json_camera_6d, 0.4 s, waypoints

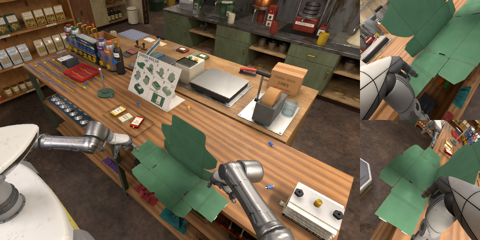R 168 306 913, 12 79 60, -71 -35 61, 73, tips 9 -10 133, 16 111 135, 6 47 80, -11 43 72. L -280 178 1146, 1 75 66, -90 30 -32, 73, tips 9 10 133, 16 -112 134, 7 -47 80, -11 -43 71. Base. Camera 935, 0 -76 -65
{"right": {"position": [0.168, 0.306, 0.913], "rotation": [-0.692, 0.498, -0.522, -0.711, -0.348, 0.611], "gripper": 0.073, "thumb": [0.009, -0.010, 0.133], "index": [0.016, 0.111, 0.135], "middle": [0.006, 0.047, 0.080], "ring": [-0.011, 0.043, 0.072]}, "left": {"position": [-0.280, 0.178, 1.146], "rotation": [0.437, 0.591, -0.678, -0.900, 0.296, -0.321], "gripper": 0.073, "thumb": [0.009, 0.010, 0.133], "index": [0.016, -0.112, 0.134], "middle": [0.007, -0.047, 0.080], "ring": [-0.011, -0.043, 0.071]}, "base": [0.000, 0.000, 0.000]}

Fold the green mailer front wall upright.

{"right": {"position": [0.174, 0.307, 0.918], "rotation": [-0.693, 0.492, -0.527, -0.712, -0.349, 0.610], "gripper": 0.073, "thumb": [0.008, -0.010, 0.133], "index": [0.016, 0.112, 0.135], "middle": [0.006, 0.047, 0.080], "ring": [-0.011, 0.043, 0.072]}, "left": {"position": [-0.275, 0.178, 1.150], "rotation": [0.436, 0.589, -0.680, -0.900, 0.289, -0.327], "gripper": 0.073, "thumb": [0.008, 0.010, 0.133], "index": [0.016, -0.112, 0.134], "middle": [0.007, -0.047, 0.081], "ring": [-0.011, -0.043, 0.071]}, "base": [0.002, 0.000, 0.000]}
